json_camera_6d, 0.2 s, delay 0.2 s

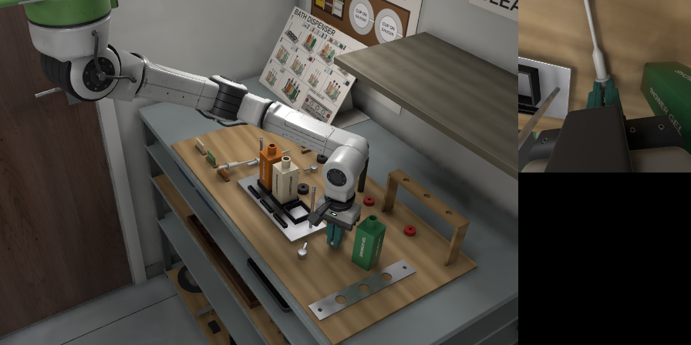R 185 164 1292, 1 77 64, 83 35 -44, 8. Base. Camera 950, 0 -79 -61
{"arm": {"position": [0.185, 0.164, 1.292], "rotation": [0.562, -0.532, 0.634, 0.827, 0.351, -0.439], "gripper": 0.008}, "base": [0.000, 0.000, 0.000]}

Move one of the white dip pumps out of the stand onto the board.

{"arm": {"position": [0.185, 0.168, 1.295], "rotation": [0.563, -0.532, 0.633, 0.827, 0.351, -0.440], "gripper": 0.023}, "base": [0.000, 0.000, 0.000]}
